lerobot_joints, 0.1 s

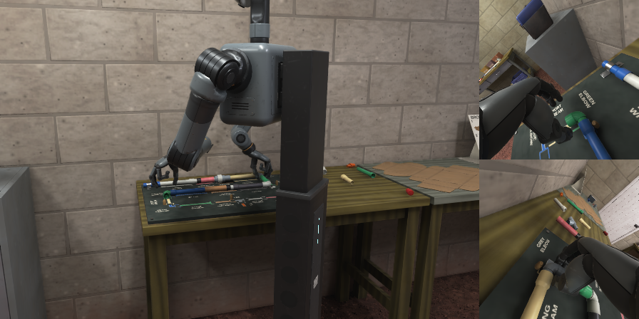R joints 42 86 -95 102 -110 73 -4, 240 -448 35, -1 0 -100, -76 -65 1, 18, tips 17 32 123, 25 66 125, 6 67 126, -14 43 56. L joints 26 3 -64 82 -9 -103 110, 474 -34 77, -1 0 -100, -71 -70 1, 57, tips 17 -10 123, 27 -83 125, 6 -83 125, -13 -40 67. Torso joints 784. Base. Camera -510 1228 543, 45 -87 -23, -89 -46 0
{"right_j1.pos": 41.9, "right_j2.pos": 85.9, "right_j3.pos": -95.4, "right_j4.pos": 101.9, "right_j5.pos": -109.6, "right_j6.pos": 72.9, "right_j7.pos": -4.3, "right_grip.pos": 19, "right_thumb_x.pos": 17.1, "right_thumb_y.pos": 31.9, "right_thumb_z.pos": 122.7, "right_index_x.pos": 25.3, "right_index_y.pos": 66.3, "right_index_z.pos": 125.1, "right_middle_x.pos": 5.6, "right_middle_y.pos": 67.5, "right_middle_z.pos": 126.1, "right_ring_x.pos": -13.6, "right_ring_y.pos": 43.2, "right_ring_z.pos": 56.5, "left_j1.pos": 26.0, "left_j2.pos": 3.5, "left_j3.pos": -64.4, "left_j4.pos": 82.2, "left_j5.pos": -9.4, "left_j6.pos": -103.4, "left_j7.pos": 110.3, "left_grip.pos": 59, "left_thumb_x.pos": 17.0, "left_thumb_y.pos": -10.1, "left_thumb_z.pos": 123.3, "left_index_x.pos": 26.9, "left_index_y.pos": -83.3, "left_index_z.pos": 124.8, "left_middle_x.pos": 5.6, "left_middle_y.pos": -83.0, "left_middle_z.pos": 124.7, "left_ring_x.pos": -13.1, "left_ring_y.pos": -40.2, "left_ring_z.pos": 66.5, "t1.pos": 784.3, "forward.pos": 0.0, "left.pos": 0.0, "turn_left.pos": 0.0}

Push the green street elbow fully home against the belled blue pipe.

{"right_j1.pos": 41.9, "right_j2.pos": 86.2, "right_j3.pos": -95.4, "right_j4.pos": 102.1, "right_j5.pos": -109.5, "right_j6.pos": 72.8, "right_j7.pos": -4.4, "right_grip.pos": 3, "right_thumb_x.pos": 22.5, "right_thumb_y.pos": 62.5, "right_thumb_z.pos": 108.9, "right_index_x.pos": 24.2, "right_index_y.pos": 51.7, "right_index_z.pos": 120.8, "right_middle_x.pos": 5.6, "right_middle_y.pos": 52.1, "right_middle_z.pos": 120.4, "right_ring_x.pos": -13.5, "right_ring_y.pos": 43.3, "right_ring_z.pos": 56.5, "left_j1.pos": 26.0, "left_j2.pos": 3.5, "left_j3.pos": -64.7, "left_j4.pos": 81.0, "left_j5.pos": -9.3, "left_j6.pos": -101.9, "left_j7.pos": 110.3, "left_grip.pos": 51, "left_thumb_x.pos": 17.0, "left_thumb_y.pos": -16.1, "left_thumb_z.pos": 123.3, "left_index_x.pos": 26.9, "left_index_y.pos": -78.3, "left_index_z.pos": 124.8, "left_middle_x.pos": 5.6, "left_middle_y.pos": -78.0, "left_middle_z.pos": 124.7, "left_ring_x.pos": -13.2, "left_ring_y.pos": -40.2, "left_ring_z.pos": 66.6, "t1.pos": 784.4, "forward.pos": 0.0, "left.pos": 0.0, "turn_left.pos": 0.0}
